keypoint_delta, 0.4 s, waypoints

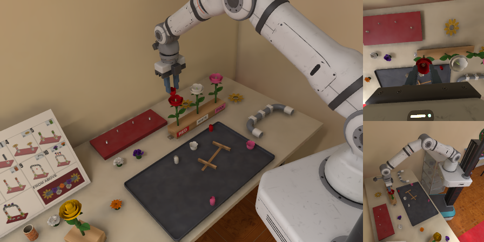R -73 609 948, 0 100 1, 75 0 66, 30. Base. Camera 1553, -4 63 77, 100 6 0

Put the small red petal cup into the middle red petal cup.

R503502497504499502497499496 B500500500
